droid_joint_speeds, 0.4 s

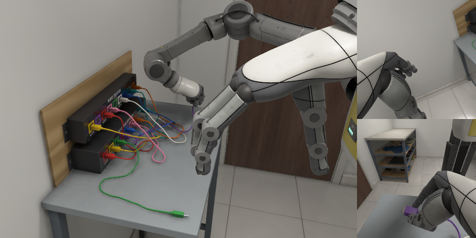R joints 93 56 -120 65 -61 110 44, 546 -418 92, -18 -54 -82, -95 31 0, 6, tips 16 34 134, 17 64 136, 7 49 68, -11 47 60. L joints 100 109 -66 109 -77 82 -154, 463 403 396, 0 0 -100, -100 0 0, 104, tips 9 10 133, 25 -112 135, 6 -113 135, -11 -113 131. Torso joints 673. Base. Camera 535 696 585, 6 -89 -46, -100 -8 4

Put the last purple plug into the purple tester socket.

[0.20, -0.31, -0.01, 0.03, -0.22, 0.02, -0.33, 1.00, 0.000, 0.000, 0.000, 0.000, 0.000, 0.000, 0.000, 0.000, 0.000, 0.000, 0.000, 0.000, 0.00, 0.00, 0.00, 0.00, 0.00, -0.01, 0.00, 0.00, 0.000, 0.000, 0.000, 0.000, 0.000, 0.000, 0.000, 0.000, 0.000, 0.000, 0.000, 0.000, 0.002, 0.000, 0.000, 0.000]
